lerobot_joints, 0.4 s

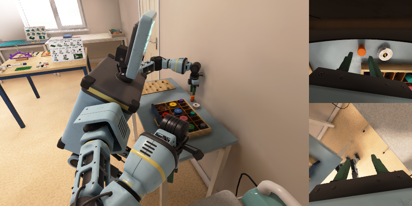R joints -45 102 98 133 106 -103 67, 359 -337 181, 0 0 -100, -18 -98 0, 63. L joints 123 63 -91 83 91 -90 30, 554 454 79, 0 0 -100, 17 -99 0, 46. Torso joints 325. Base. Camera 329 -705 720, -6 84 -54, 100 6 -2
{"right_j1.pos": -45.3, "right_j2.pos": 102.0, "right_j3.pos": 98.0, "right_j4.pos": 133.2, "right_j5.pos": 105.6, "right_j6.pos": -102.7, "right_j7.pos": 67.3, "right_grip.pos": 57, "left_j1.pos": 123.0, "left_j2.pos": 62.9, "left_j3.pos": -91.0, "left_j4.pos": 83.5, "left_j5.pos": 90.6, "left_j6.pos": -89.5, "left_j7.pos": 30.2, "left_grip.pos": 42, "t1.pos": 325.0, "forward.pos": 0.0, "left.pos": 0.0, "turn_left.pos": 0.0}

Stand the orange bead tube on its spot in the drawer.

{"right_j1.pos": -45.3, "right_j2.pos": 102.0, "right_j3.pos": 98.0, "right_j4.pos": 133.2, "right_j5.pos": 105.6, "right_j6.pos": -102.7, "right_j7.pos": 67.3, "right_grip.pos": 57, "left_j1.pos": 122.1, "left_j2.pos": 62.9, "left_j3.pos": -91.1, "left_j4.pos": 83.4, "left_j5.pos": 90.0, "left_j6.pos": -88.5, "left_j7.pos": 30.3, "left_grip.pos": 42, "t1.pos": 325.0, "forward.pos": -0.2, "left.pos": 0.1, "turn_left.pos": 0.0}
